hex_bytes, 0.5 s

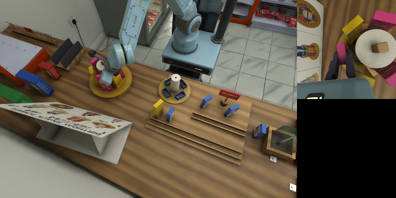R -259 628 478, -66 75 7, 11 0 99, 16. Base. Camera 1604, -6 87 48, 100 7 0

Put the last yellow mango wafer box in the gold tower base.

7FC7FD7FD811810809914800800800
